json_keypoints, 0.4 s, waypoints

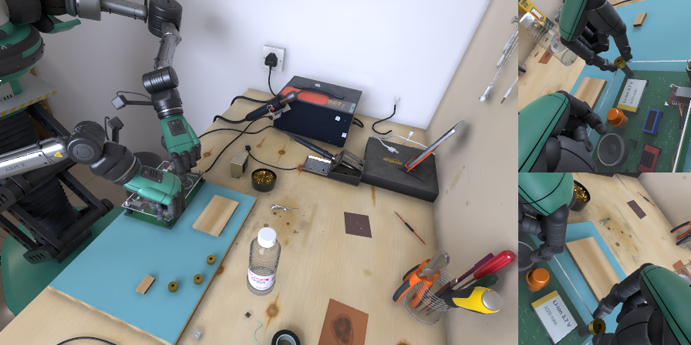R 599 -60 63, 0 -1 -100, 84 54 0, 3, tips 9 33 126, 20 58 126, 6 44 74, -10 41 65, -22 39 59. L 540 61 61, 0 0 -100, -82 57 0, 32, tips 15 -14 124, 15 -79 125, 6 -43 74, -10 -40 66, -22 -39 60. Base. Camera 926 -399 558, -27 72 -64, 91 41 7
{"right": {"points": [598.9, -59.3, 182.7, 589.6, -66.3, 62.7, 609.1, -53.6, 62.7], "thumb": [8.8, 32.6, 125.5], "index": [20.0, 57.7, 126.3], "middle": [6.4, 44.0, 73.8], "ring": [-9.5, 40.7, 65.0], "little": [-21.6, 39.1, 59.1]}, "left": {"points": [539.7, 60.9, 181.4, 518.8, 75.6, 61.3, 561.5, 46.0, 61.5], "thumb": [15.0, -14.2, 124.5], "index": [14.9, -79.0, 125.1], "middle": [6.1, -43.4, 74.1], "ring": [-9.8, -40.0, 65.8], "little": [-21.5, -38.9, 59.5]}, "base": [0.0, 0.0, 0.000]}

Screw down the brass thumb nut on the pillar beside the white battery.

{"right": {"points": [598.7, -59.3, 181.6, 590.4, -65.8, 61.6, 608.8, -53.8, 61.7], "thumb": [16.1, 30.3, 125.7], "index": [16.2, 59.2, 126.0], "middle": [6.4, 43.9, 73.8], "ring": [-9.5, 40.7, 64.1], "little": [-21.4, 39.1, 59.3]}, "left": {"points": [538.8, 63.1, 175.6, 518.0, 76.8, 55.2, 561.7, 46.6, 55.9], "thumb": [14.1, -13.2, 124.2], "index": [15.4, -79.4, 125.4], "middle": [6.1, -43.4, 74.2], "ring": [-9.9, -40.0, 65.9], "little": [-21.3, -39.0, 59.5]}, "base": [0.6, -0.1, 0.000]}
